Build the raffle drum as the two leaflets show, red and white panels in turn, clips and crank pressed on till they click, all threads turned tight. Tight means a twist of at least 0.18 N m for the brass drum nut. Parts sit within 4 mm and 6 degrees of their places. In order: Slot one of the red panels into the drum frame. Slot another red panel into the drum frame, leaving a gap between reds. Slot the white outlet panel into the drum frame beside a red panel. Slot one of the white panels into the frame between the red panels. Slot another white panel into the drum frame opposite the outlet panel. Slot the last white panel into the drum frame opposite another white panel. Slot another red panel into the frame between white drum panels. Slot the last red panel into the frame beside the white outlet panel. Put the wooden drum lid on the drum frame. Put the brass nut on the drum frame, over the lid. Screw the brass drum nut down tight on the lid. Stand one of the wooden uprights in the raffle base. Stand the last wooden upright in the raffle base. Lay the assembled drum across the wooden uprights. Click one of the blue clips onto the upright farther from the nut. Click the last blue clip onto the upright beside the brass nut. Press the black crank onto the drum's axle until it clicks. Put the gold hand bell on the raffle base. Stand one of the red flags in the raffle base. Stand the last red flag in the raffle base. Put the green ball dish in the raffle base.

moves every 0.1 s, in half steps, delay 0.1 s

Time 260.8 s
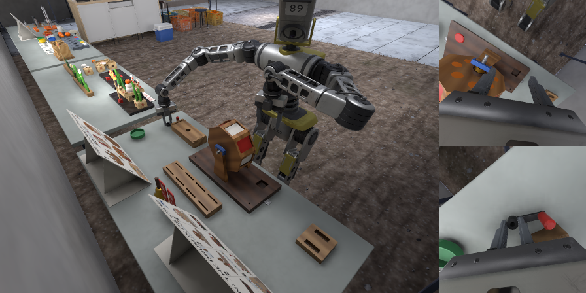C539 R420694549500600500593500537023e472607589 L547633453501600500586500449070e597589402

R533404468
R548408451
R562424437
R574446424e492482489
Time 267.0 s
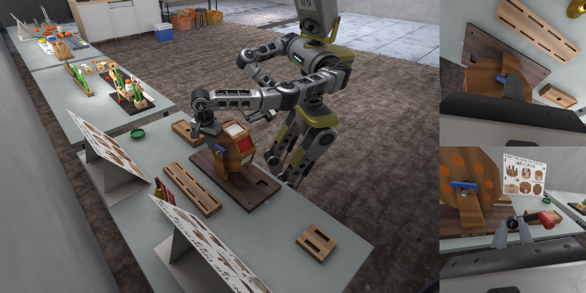C539 R533655497411523460454456577023e532601551 L491646430513599511420504560000e554594438

R522494407536466546500e522532476 L510544512505526503500
R515498412532468545500e515542491 L512528512502512502500
R502502427525476538500e508538501 L510514510
R488504443517484528500e503526506 L507508505
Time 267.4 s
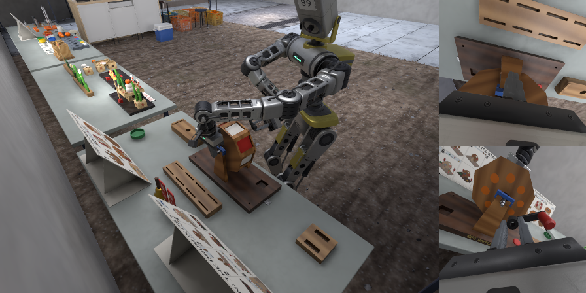C539 R538654477419505442459424550023e538608545 L493656433513598511436500577000e557600434

R483504462510490512500e499516508
R483502483e496512511
R491502493 L500500502
R496500499
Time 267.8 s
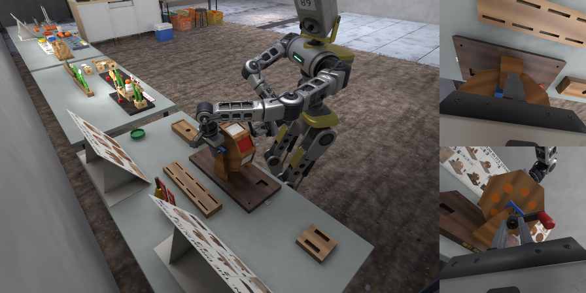C539 R536654468423500436466415540023e538612546 L494657433513598511436500577000e558600433

hold
hold
hold
R498502500498500500500
R494502499494498499500e496510511
